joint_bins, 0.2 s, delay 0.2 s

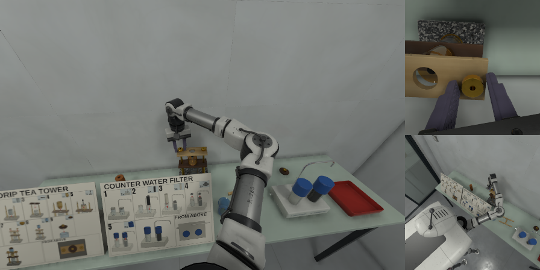R joints 31 100 -86 87 -80 95 -144, 784 129 250, 0 0 -100, -36 93 0, 35. Torso joints 671. Base. Camera 258 2 700, 82 2 -57, 2 -100 0

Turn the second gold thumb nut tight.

128 128 128 128 128 128 128 0 128 128 128 128
